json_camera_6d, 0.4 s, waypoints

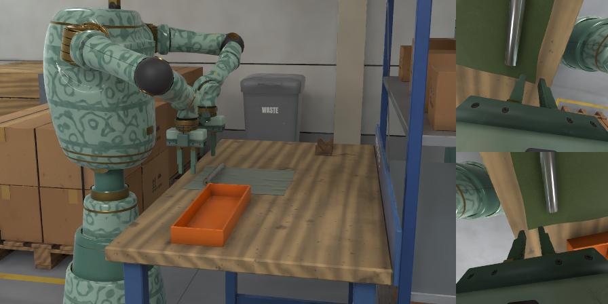R -120 52 1739, 0 98 21, 98 5 -22, 26. L -68 0 1963, 1 97 22, -97 -4 22, 26. Base. Camera 1359, 0 -97 -23
{"right": {"position": [-0.120, 0.052, 1.739], "rotation": [0.221, -0.203, 0.954, 0.975, 0.048, -0.216], "gripper": 0.026}, "left": {"position": [-0.068, 0.000, 1.963], "rotation": [-0.224, 0.219, -0.950, -0.975, -0.039, 0.221], "gripper": 0.026}, "base": [0.000, 0.000, 0.000]}

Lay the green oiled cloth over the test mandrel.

{"right": {"position": [-0.121, 0.055, 1.749], "rotation": [0.221, -0.208, 0.953, 0.975, 0.047, -0.216], "gripper": 0.026}, "left": {"position": [-0.070, -0.002, 1.971], "rotation": [-0.224, 0.225, -0.948, -0.975, -0.043, 0.220], "gripper": 0.026}, "base": [0.000, 0.000, 0.000]}
